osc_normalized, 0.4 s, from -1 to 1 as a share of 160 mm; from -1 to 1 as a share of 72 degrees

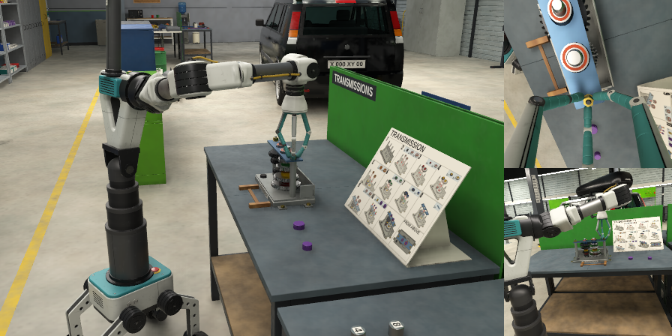R 306 -626 172, 0 0 -100, 23 -97 0, 18, tips 0 -15 200, 14 8 200, -13 7 200. Base. Camera -876 -1723 665, 64 70 -32, 74 -67 0

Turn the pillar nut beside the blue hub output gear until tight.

[-0.002, -0.001, -0.002, 0.001, 0.001, 0.056, 1.00, 0.000, 0.070, -0.025, -0.079, -0.047, -0.030, 0.083, -0.051, -0.035, 0.000, 0.000, 0.000]
